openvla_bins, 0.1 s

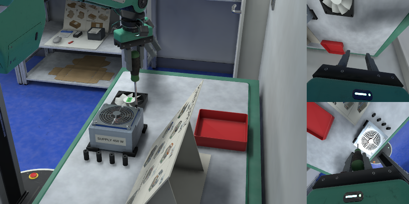R -58 -115 1225, 1 86 51, -85 28 -45, 29. L 8 -193 1472, 55 79 27, 30 -49 82, 50. Base. Camera 795, 0 -86 -52

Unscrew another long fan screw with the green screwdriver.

128 128 128 127 92 106 0 128 128 128 128 128 128 116 128 128 128
